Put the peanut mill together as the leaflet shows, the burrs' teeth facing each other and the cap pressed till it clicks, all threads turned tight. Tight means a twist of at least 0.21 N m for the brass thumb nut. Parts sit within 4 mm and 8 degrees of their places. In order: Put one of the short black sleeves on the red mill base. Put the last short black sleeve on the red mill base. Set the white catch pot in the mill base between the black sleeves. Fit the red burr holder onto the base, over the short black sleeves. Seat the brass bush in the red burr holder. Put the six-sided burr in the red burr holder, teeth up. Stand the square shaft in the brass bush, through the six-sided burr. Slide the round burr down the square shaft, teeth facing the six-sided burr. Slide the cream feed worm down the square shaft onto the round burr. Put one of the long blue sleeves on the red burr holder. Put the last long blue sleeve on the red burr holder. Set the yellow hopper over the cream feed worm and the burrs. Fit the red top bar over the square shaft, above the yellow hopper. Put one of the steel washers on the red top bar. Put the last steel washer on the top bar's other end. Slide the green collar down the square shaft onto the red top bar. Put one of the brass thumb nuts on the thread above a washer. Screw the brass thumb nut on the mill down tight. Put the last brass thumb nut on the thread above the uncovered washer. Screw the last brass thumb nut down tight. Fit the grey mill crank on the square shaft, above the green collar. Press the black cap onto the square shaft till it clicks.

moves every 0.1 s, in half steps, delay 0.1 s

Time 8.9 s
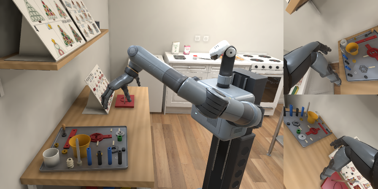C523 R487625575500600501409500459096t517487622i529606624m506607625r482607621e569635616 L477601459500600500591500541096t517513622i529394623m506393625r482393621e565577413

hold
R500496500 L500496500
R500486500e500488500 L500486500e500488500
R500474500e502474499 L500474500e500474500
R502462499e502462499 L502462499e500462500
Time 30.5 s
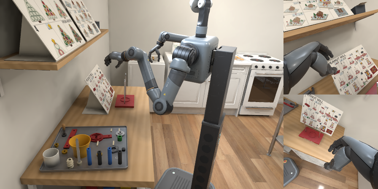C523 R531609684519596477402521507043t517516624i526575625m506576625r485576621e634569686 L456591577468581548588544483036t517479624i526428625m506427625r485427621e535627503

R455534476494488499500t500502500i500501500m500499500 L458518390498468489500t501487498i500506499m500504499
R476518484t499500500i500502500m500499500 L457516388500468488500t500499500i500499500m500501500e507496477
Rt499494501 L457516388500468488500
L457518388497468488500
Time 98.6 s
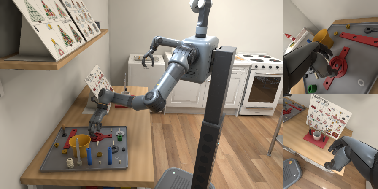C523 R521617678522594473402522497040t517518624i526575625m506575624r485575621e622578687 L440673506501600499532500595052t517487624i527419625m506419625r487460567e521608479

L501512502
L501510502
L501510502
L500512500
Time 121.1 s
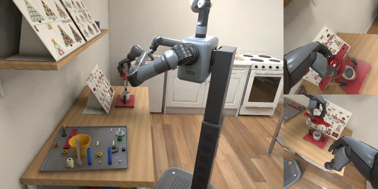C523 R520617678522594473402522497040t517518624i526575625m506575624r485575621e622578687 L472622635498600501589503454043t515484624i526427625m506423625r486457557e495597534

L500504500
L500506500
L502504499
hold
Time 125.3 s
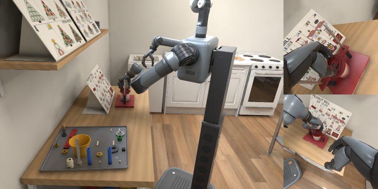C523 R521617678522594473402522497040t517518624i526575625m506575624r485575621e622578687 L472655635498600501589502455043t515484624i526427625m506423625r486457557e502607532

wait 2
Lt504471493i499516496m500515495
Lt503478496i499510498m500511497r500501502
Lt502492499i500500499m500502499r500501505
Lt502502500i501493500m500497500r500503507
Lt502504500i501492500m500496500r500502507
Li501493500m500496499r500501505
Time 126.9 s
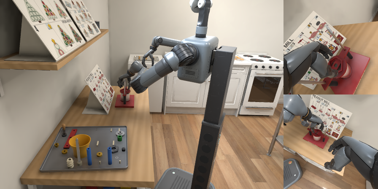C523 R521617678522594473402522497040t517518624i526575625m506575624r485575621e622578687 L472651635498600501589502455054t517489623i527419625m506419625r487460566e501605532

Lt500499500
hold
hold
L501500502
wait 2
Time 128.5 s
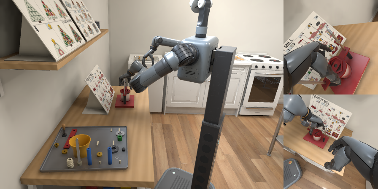C523 R521617678522594473402522497040t517518624i526575625m506575624r485575621e622578687 L473651635498600501589502455070t517512622i529396624m506456578r487460566e501605532

hold
hold
hold
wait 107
L500472500t500494502i499509502
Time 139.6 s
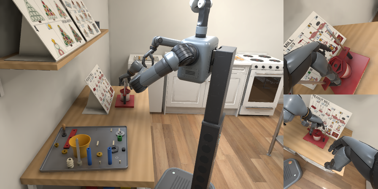C523 R521617678522594473402522497040t517518624i526575625m506575624r485575621e622578687 L473651635498600501589502455071t517513622i529395624m506456575r487460566e501605532

L500440500t500488502i498514502
L500410500t500486502i498515501
L498388497t500489500i499511500e475464509
L491380485500494500500t500491499i499509499e473460502
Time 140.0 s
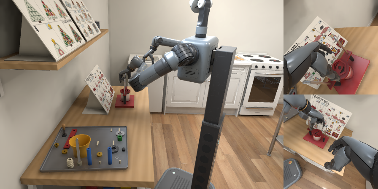C523 R520617678522594473402522497040t517518624i526575625m506575624r485575621e622578687 L472636635498600501589503455051t517500624i527410625m506456575r487460567e497600533

L482392464502488499500t500491499i499510499e478470490
L467440431504478500500t500488500i499511500e488492458
L451484401507470500500t500488500i499512500e500510427
L445516388508466502500t500489500i499510500e512520413
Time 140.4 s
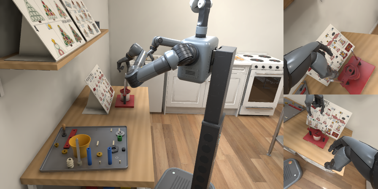C523 R521617679522594473402522497040t517518624i526575625m506575624r485575621e622578687 L468618628497600503593504464036t517491623i527420625m506456575r487460567e494597529

L444530386508464502500t500492500i500505500e518520411
L445534388507464500500t500501500i500501500e522516414
L447534391507464500500t500496499i499509498m500500499r500500499e525512419
L448534393507466503500t499500500i500501500m500500499r500500501e530508423
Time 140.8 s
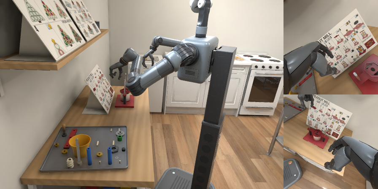C523 R520617678522594473402522497040t517518624i526575625m506575624r485575621e622578687 L456623603495599509599506490021t517480624i526429625m506456575r487460567e498601509

L447534391507466503500t500496500m500501500r500500501e532504426
L446532390508464502500t501491499i500506499m500500499r500500499e532500433
L446532390507464500500t500499500i500499500m500500501r500500499
L446532390507466500500t501495499i500505499m500500499
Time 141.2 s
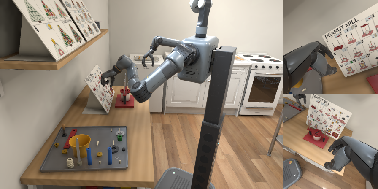C523 R521617678522594473402522497040t517518624i526575625m506575624r485575621e622578687 L444630579491599514598507517017t517477623i525432625m506456575r487460567e505602492

L446534390508466502500t500503501i501495501m500500501r500500501
L447532391508466502500e528494457
L448532393508464502500e523492465
L448532393507464503500e521496473
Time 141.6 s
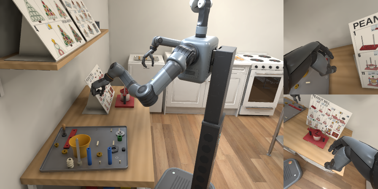C523 R521617678522594473402522497040t517518624i526575625m506575624r485575621e622578687 L432638555487598517590505542016t517476623i525432625m506456575r487460567e512602482

L447532391507466503500e520500479
L447532391508466502500e514500484
L446532390508464502500e509500492
L447532391508464502500e503502498
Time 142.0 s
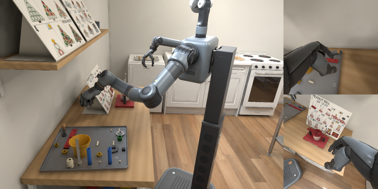C523 R521617678522594473402522497040t517518624i526575625m506575624r485575621e622578687 L420645531481596519576502565017t517477624i526431625m506456575r487460567e516601477

L448532393508466502500e498502504
L447532391508466502500e492502510
L447530394508464502500e484500517
L447532394508464502500e476500526
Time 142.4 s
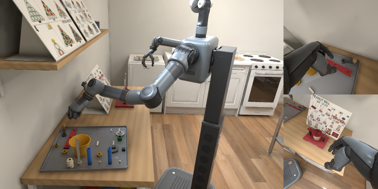C523 R521617678522594473402522497040t517518624i526575625m506575624r485575621e622578687 L408652507475595520556498583017t517477624i526431625m506456575r487460567e515601477

L449532398507466503500e469498533
L458542413506472501500
L468554437504478502500
L482554467501488502500
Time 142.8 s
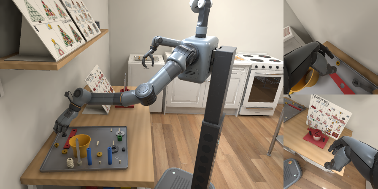C523 R520617678522594473402522497040t517518624i526575625m506575624r485575621e622578687 L397660484470593518534492594017t517477624i526431625m506456575r487460567e509601484

L495546491
L501526502
hold
L499500503
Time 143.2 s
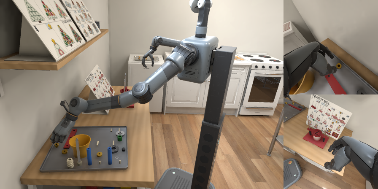C523 R520617678522594473402522497040t517518624i526575625m506575624r485575621e622578687 L394670480468593517529492596017t517477624i526431625m506456575r487460567e506602491

hold
hold
hold
hold
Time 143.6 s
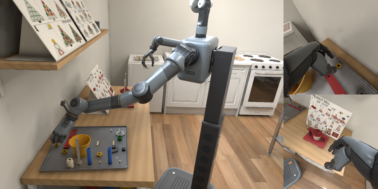C523 R521617678522594473402522497040t517518624i526575625m506575624r485575621e622578687 L394670480468593517529492595017t517477624i526431625m506456575r487460567e505602491

L496508505
L491518508501500502500
L487526510
L485528509
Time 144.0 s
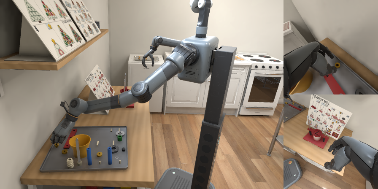C523 R521617678522594473402522497040t517518624i526575625m506575624r485575621e622578687 L393672481468593518529492595017t517477624i526431625m506456575r487460567e504602494

L489530509
L495526503
L498518501
L500512500
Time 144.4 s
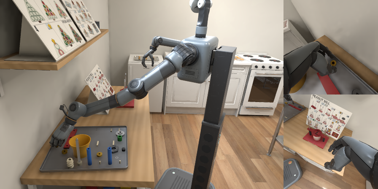C523 R520617678522594473402522497040t517518624i526575625m506575624r485575621e622578687 L391678483467593518529492595017t517477624i526431625m506456575r487460567e499602504

hold
hold
L500500500
hold
Lt500495500i500502500
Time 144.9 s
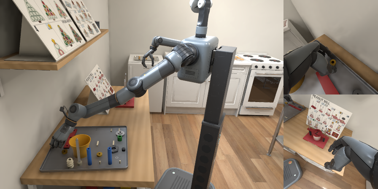C523 R520617678522594473402522497040t517518624i526575625m506575624r485575621e622578687 L391680483467593517529492595017t517477624i526431625m506456575r487460567e498601508

Lt500493500i500504500
Li500504500
Lt500495500i500505500
Lt500495500i500505500
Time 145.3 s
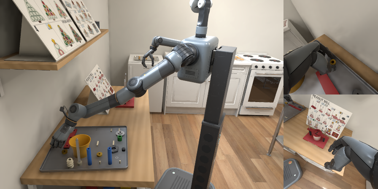C523 R520617678522594473402522497040t517518624i526575625m506575624r485575621e622578687 L391680483467593517529492595010t517471624i525434625m506456575r487460567e498601508

Lt500495500i500505500
Lt500497499i500502499
Lt501493497i500507497m500500498r500500498
Lt501488496i499511496m500500497r500500497
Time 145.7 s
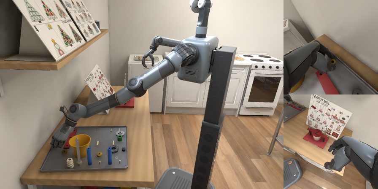C523 R521617678522594473402522497040t517518624i526575625m506575624r485575621e622578687 L391680483467593517529492595007t517469624i525436625m506456575r487460567e498601508

Lt502488496i499512496
Lm500500497r500500497
L500494500m500500497r500500497
L500484500i499512496m500500497
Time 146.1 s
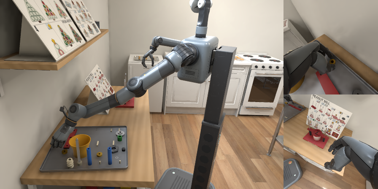C523 R520617678522594473402522497040t517518624i526575625m506575624r485575621e622578687 L391680483467593517529492595004t516468623i525437624m506456571r487460563e498601508

L502474499m500500497r500500497
L502468499
L501468497m500500497r500500497
L500472500
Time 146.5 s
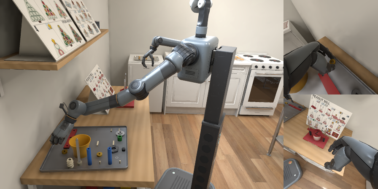C523 R521617678522594473402522497040t517518624i526575625m506575624r485575621e622578687 L391674482467593517529492595005t516468623i525437624m506456568r487460560e501602501

L501484502502500499500t504489497m500500497r500499498
hold
hold
Lm500499498r500499499
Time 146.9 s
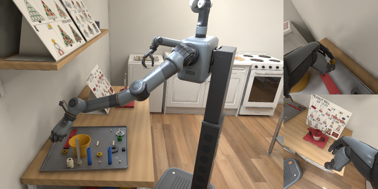C523 R520617678522594473402522497040t517518624i526575625m506575624r485575621e622578687 L391671483468593518529492595005t516468623i525437624m506456565r487459558e502602497

L500496500
L505486511500506500500
L513478525500516500500
L527476552500532500500e542508439
